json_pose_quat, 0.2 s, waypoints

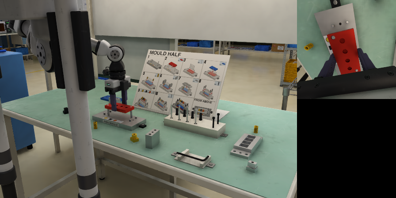R 580 19 69, 1 0 -100, 98 -18 1, 56. Base. Camera -385 -573 452, 86 41 -30, 42 -91 -2
{"arm": {"position": [0.580, 0.019, 0.069], "rotation": [0.005, 0.769, 0.640, 0.003], "gripper": 0.056}, "base": [0.000, 0.000, 0.000]}

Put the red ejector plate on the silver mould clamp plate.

{"arm": {"position": [0.580, 0.018, 0.055], "gripper": 0.044}}
